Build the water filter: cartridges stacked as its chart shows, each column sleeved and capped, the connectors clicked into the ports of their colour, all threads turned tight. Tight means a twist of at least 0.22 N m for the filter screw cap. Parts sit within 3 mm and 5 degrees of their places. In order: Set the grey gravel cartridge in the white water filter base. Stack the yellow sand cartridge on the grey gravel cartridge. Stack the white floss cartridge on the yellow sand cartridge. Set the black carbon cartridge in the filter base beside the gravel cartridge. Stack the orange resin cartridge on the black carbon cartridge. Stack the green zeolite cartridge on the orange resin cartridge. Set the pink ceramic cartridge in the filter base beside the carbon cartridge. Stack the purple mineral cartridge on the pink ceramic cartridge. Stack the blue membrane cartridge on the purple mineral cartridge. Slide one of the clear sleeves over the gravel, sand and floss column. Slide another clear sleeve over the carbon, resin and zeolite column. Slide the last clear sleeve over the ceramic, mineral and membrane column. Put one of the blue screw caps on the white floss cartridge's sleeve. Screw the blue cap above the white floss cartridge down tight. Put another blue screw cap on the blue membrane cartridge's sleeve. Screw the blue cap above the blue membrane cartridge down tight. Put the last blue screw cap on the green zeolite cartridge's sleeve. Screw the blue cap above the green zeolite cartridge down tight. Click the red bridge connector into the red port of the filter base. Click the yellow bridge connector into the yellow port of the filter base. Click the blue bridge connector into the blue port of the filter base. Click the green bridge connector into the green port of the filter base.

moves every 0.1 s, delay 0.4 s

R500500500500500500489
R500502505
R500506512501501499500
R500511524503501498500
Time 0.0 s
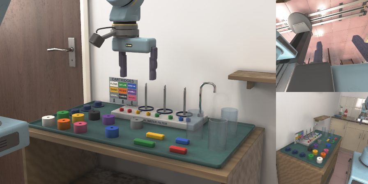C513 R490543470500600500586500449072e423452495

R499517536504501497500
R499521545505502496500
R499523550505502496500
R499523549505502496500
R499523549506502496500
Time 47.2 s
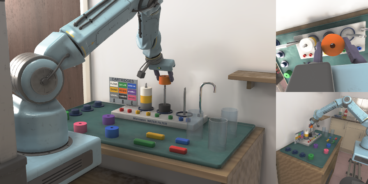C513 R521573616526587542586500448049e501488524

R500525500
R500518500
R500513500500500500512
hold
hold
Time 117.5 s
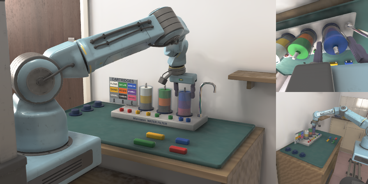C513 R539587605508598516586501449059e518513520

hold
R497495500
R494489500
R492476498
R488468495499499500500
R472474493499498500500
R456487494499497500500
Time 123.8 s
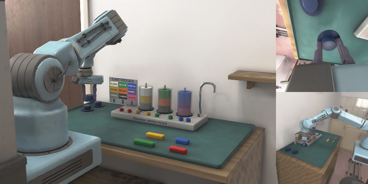C513 R444593627500600500600500495035e476514557

R547479492500491500500
R548480492500492500500e524501482
R548480491500492500500e525507482
R548480492500492500500e525513483
R544483497500493500500e518517491
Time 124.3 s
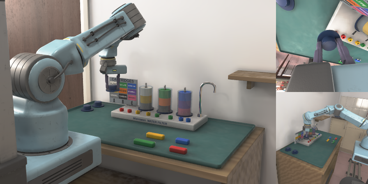C513 R469581622500600500599500511035e491509546

R538489503500494500500e509519499
R526498509e501521507
R514505511e496520511
R504508508e496514509
R501506503e499507504
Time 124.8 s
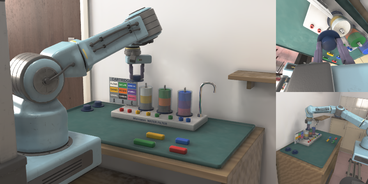C513 R495570619499600500596501526035e503514538

R500503501
R500502500
hold
hold
hold
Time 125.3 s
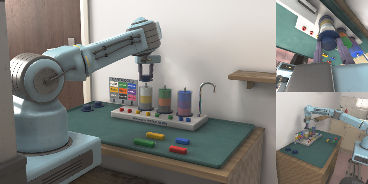C513 R502572622499600500596500529035e503522541

R500503499
R500507499
R500510499
R500511499
R500509500
R500507500
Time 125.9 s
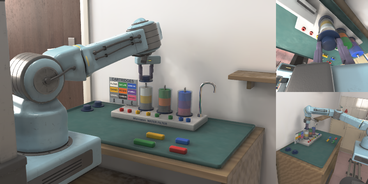C513 R502573622500600500596500529035e503523541

R499504500
hold
hold
R499502502499511500500
R499501504499523500500
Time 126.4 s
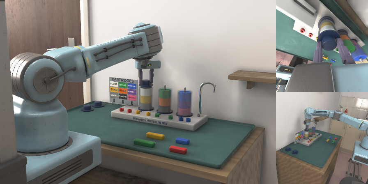C513 R502577622500600500596500529035e504525540

R499501506499535500500
R499501508500544500500
R500501509500549500500
R501501508500549500500
R503501507500549500500
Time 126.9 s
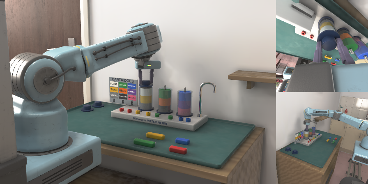C513 R502577623500600500599500513035e503524541

R504501506500547500500
R503501505501540500500
R502500504501530500500
R501501503500516500500
hold
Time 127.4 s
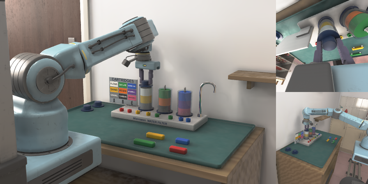C513 R504577626500600499574499433035e497520546

R498500502501501501500
hold
hold
R500500500500500500500
hold
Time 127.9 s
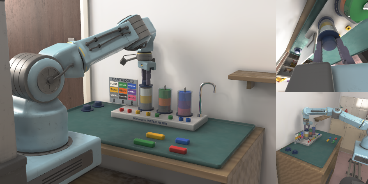C513 R505578627501600499537499407035e494519547

hold
hold
R499500500500500500517
R499500501
R498500502
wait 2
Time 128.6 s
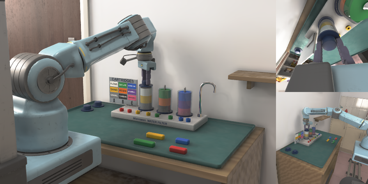C513 R505578627501600499537499407035e494519547

R500499501e502506499
R500498503
R498498503500492500500
R495497502500480500500
R493498498500467500500
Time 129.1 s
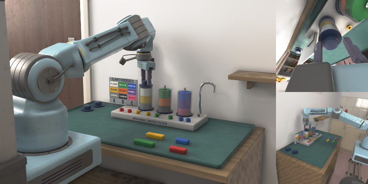C513 R505577628501600499537499407052e494519548

R493500495500458500500
R493500492500453500500
R494500491500451500500
R496500490500451500500
R498500490500453500500
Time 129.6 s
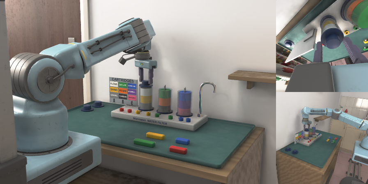C513 R502576628501600499567499426052e494521548

R500501492500460500500e512511492
R502503494500469500500
R504504497500482500500
R505503500500493500479
R504502502500500500500
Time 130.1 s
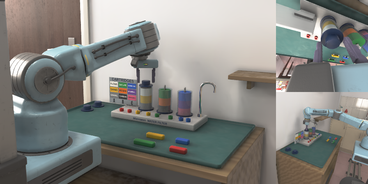C513 R500576623500600500600500506052e502523542

R502501501500503500500
R501500501500510500500
R499500502500518500500
R499500504500531500500
R500500506500543500494
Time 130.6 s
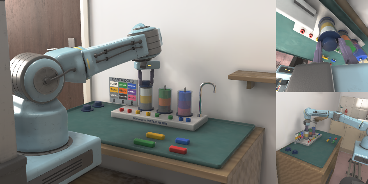C513 R502578623500600500596500528036e504527541

R500500506500548500500
R502500506500551500500
R503500505500550500500
R504500504500550500500
R503499503500543501500
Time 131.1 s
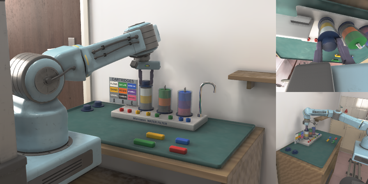C513 R503578625500600500597500476035e501524543

R502499502500532501500
R500499501500519500500
R499499500501508500500
hold
hold
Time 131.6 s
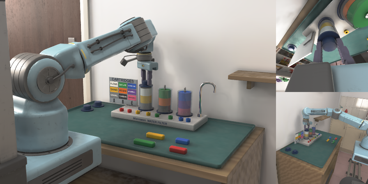C513 R505578627500600499548499412035e496520547

R500500500500500500500
hold
hold
hold
R499500500500500500517
hold
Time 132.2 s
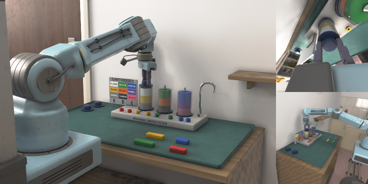C513 R506578627501600499538499408035e495520547

R498499500500501500500
hold
R499500500500501501500
R499499502
R498497504
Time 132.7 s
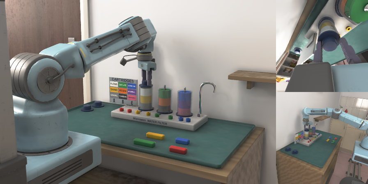C513 R505578628501600499538499407049e495520547

R496497504500493500500
R495498502500483500500
R494498499500471500500
R493499496500459499500
R493500493500453499500
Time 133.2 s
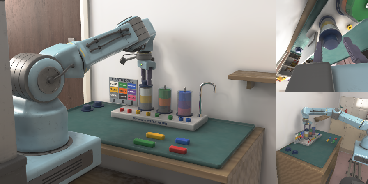C513 R504577629500600499538499407052e494520548

R494501491500451500500
R496500490500451500500
R497500490500451500500
R499501491500458500500
R502503493500466500500
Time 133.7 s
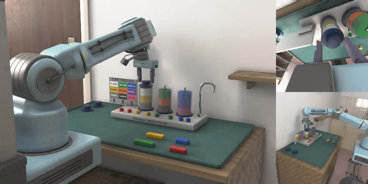C513 R501576627501600500588499452052e496521546

R504503497500480500500
R506503500500492500479
R505502501500499500500
R502501501500502500500
R500500501500508500500
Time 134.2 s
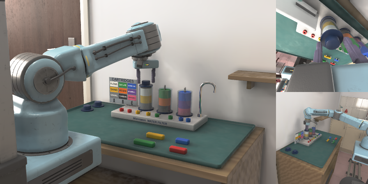C513 R500577622500600500597500525052e503524541

R499500502500516500500e497499504
R499500504500529500500
R499500506500541500494
R500500507500548500500
R502500506500550500500
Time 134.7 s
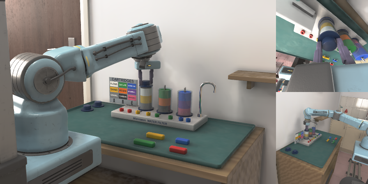C513 R502578623500600500598500521035e503525541

R503500506500550500500
R504500505501550501500
R504500503501545500500
R503500502500535500500
R501500501500522501500
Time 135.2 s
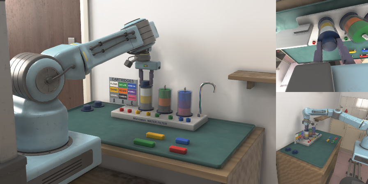C513 R503578626501600499584499446035e498521545

hold
hold
R500500500500500500500
hold
hold
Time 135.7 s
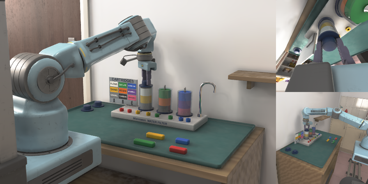C513 R506578627501600499538499407035e495519547

hold
hold
R499500500500500500517
R498500500500501500500
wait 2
R500499501e502505498
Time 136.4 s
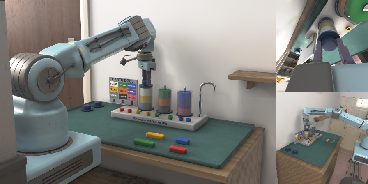C513 R506578627501600499538499407035e494519547

R498497503
R497497504500495501500
R495497504500485500500
R494498501500473500500
R492500496500461500500
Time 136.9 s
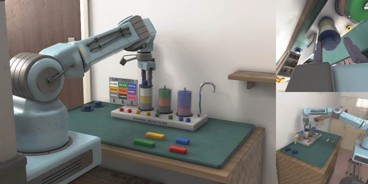C513 R505578628501600499537499407052e495520547

R493500493500454500500
R494500492500452500500
R495500491500452500500
R497500489500451500500e516509489
R499501490500456500500e514510491
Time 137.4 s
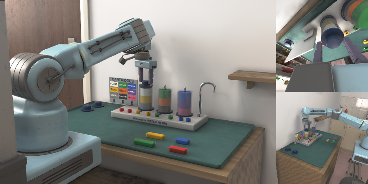C513 R502576628500600499569499428052e495521547

R501503493500464500500e511511492
R503503496500476500500
R506503499
R506502501500498500479
R502501501500501500500
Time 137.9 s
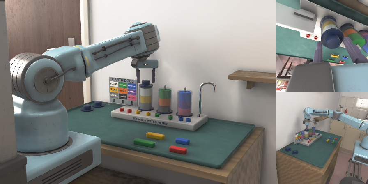C513 R500577623500600500600500508052e503525542

R501501501500506500500
R500500502500515500500
R499500504500526500500
R499500506500539500500
R500500507500547500494
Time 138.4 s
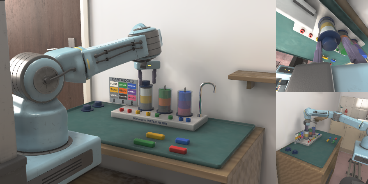C513 R502578623500600500596500528044e504527541

R502500507500550500500
R503500506501549500500
R504500505501550500500
R504500504500545500500
R503500502500536501500
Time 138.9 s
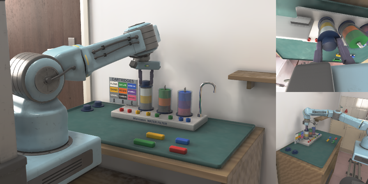C513 R503578625500600499596500473035e500524544

R502500501501524501500
R500500500500511500500
hold
hold
R500500500
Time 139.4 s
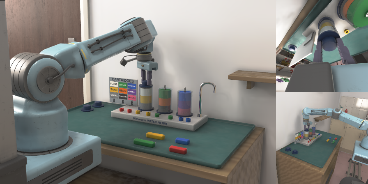C513 R505578627501600499546499411035e495520547

hold
hold
hold
R500500500500500500517
R499500500
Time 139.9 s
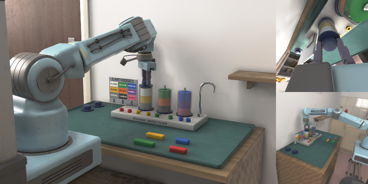C513 R506578627501600499537499407035e495520547

hold
R499499500
hold
R499499502
R498498504
R496497504500492500500
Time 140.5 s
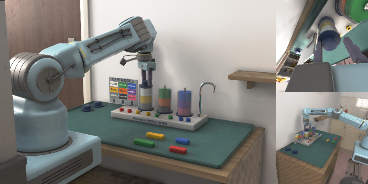C513 R505578627501600499537499407052e495520547

R495497502500482500500
R494498499500469500500
R492500495500458500500
R492501493500453500500
R494500491500451500500
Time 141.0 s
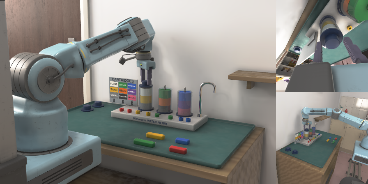C513 R504577629501600499544499410052e493520548

R496500490500452500500
R498500489500451500500
R500501492500459500500
R502503494499468500500
R504504497499481500500e505511496
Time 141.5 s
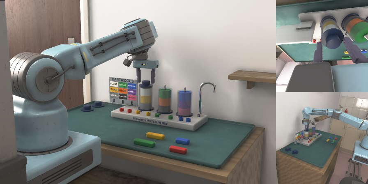C513 R500577626500600500596500471052e498521545

R506503499500492500478
R505502501500499500500
R502501501500502500500
R500500502500509500500
R500500503500518500500
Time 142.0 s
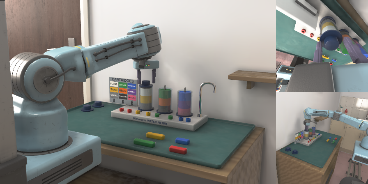C513 R501578622500600499596500529052e504525541

R499499505500529500500
R500500506501541500500
R501500507501548500500
R502500507500550500500
R503500506500549500494
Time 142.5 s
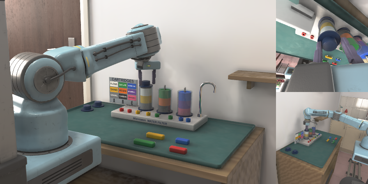C513 R502578623500600499599500511040e503526542

R504500505500548500500
R504500503500543500500
R503500502500533500500
R501500501500519500500
hold
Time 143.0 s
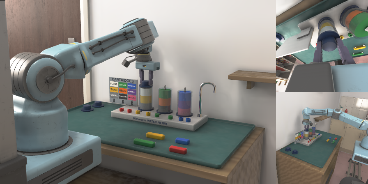C513 R504578627501600500572499430035e498521545

hold
R500500500500500500500
hold
hold
hold
